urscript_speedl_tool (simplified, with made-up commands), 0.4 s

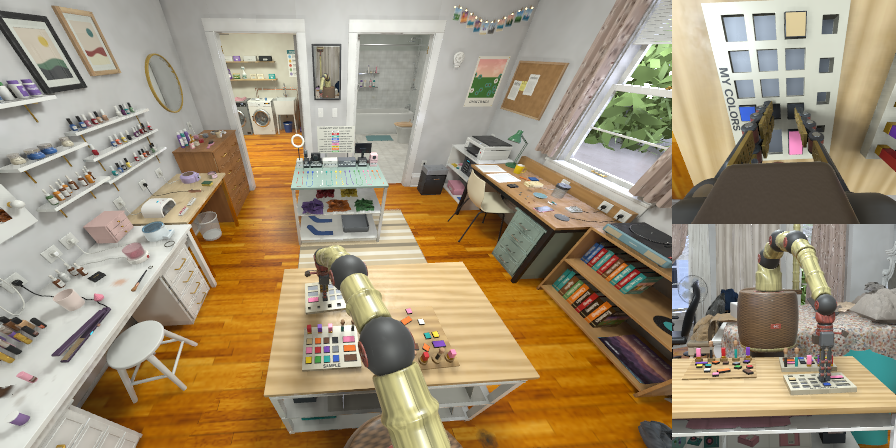R -61 1047 739, 1 100 -2, 13 -2 -99, 35. Base. Camera 1093, 0 61 79, 100 0 0

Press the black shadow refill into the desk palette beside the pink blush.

speedl(in_tool([0.011, -0.001, -0.061, -0.01, 0.00, 0.00]), a=5)
rq_move(189)
set_base([0.000, 0.000, 0.000])
